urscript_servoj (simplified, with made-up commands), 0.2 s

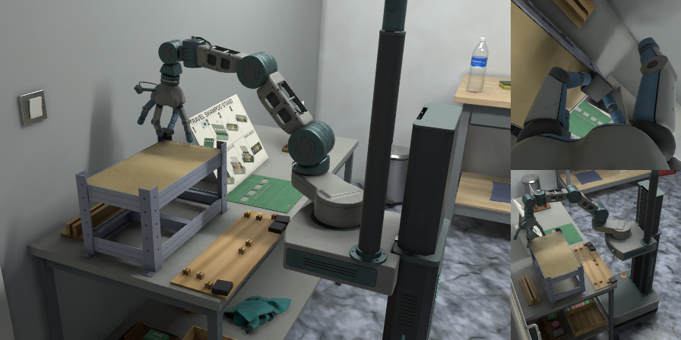R joints 40 -39 35 57 -5 79 94, 697 -107 261, 17 1 -99, 0 -100 -1, 37, tips 0 -25 157, 96 0 156, 0 31 158, -97 0 156. Torso joints 583. Base. Camera -263 1274 791, 38 -84 -38, -91 -42 1
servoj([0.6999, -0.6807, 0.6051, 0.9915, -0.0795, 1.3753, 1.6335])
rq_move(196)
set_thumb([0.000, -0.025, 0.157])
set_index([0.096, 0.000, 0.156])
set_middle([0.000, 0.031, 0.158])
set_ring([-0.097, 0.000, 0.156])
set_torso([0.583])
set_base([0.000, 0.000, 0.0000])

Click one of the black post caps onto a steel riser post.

servoj([0.7178, -0.7024, 0.6051, 1.0318, -0.0788, 1.3343, 1.6353])
rq_move(220)
set_thumb([0.000, -0.014, 0.153])
set_middle([0.000, 0.013, 0.151])
set_ring([-0.096, 0.000, 0.156])
set_base([0.000, 0.000, 0.0003])
